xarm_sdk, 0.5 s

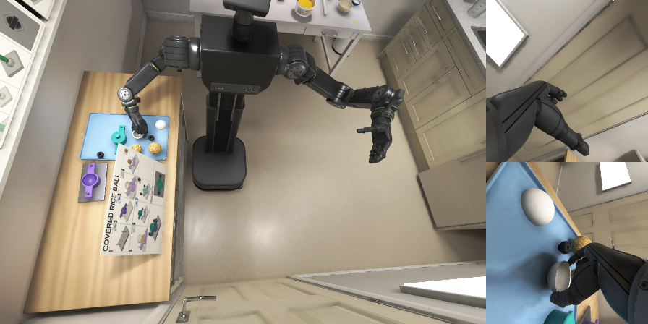R 121 -459 34, 43 -31 -85, 58 81 0, 36, tips 13 6 104, 13 71 105, 5 37 60, -8 34 53, -18 33 48. L 448 369 603, 48 -88 -2, -86 -47 19, 81, tips 13 10 103, 18 -89 104, 3 -89 105, -11 -90 102, -24 -88 86. Base. Camera 730 -113 1161, -37 16 -92, 5 99 15
right.set_servo_cartesian([120.7, -458.6, 34.5, 180.0, 32.1, 144.6])
right.set_gripper_position(378)
right.move_thumb(12.6, 5.6, 104.3)
right.move_index(12.8, 71.4, 105.3)
right.move_middle(5.3, 36.8, 60.0)
right.move_ring(-8.4, 33.7, 53.4)
right.move_little(-17.9, 32.6, 48.2)
left.set_servo_cartesian([447.6, 368.6, 603.3, 96.7, -78.7, 21.8])
left.set_gripper_position(850)
left.move_thumb(12.6, 10.3, 103.3)
left.move_index(17.8, -89.0, 104.3)
left.move_middle(3.3, -89.5, 105.3)
left.move_ring(-10.6, -90.1, 102.1)
left.move_little(-23.7, -87.9, 85.8)
base.move(0.0, 0.0, 0.0)

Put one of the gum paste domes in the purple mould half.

right.set_servo_cartesian([127.1, -468.4, 91.6, 180.1, 32.1, 143.4])
right.set_gripper_position(337)
right.move_thumb(12.6, 8.4, 104.3)
right.move_index(12.9, 69.0, 105.3)
right.move_middle(5.3, 36.7, 60.5)
right.move_ring(-8.5, 33.8, 53.8)
right.move_little(-17.7, 32.6, 48.1)
left.set_servo_cartesian([447.6, 368.7, 603.2, 96.9, -78.7, 21.6])
base.move(-0.1, 0.0, 0.0)
